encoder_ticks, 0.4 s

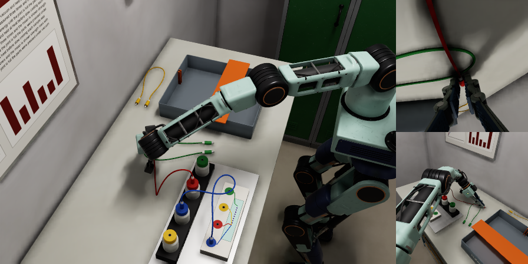R joints -37 80 -1 39 -46 74 -65, 679 237 25, 36 -61 -71, 86 50 0, 11. Torso joints 380. Base. Camera 218 1067 1105, 22 -63 -74, -94 -33 0
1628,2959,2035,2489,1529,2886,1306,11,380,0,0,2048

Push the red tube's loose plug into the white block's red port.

1601,2813,2030,2643,1537,2881,1371,0,380,0,0,2048
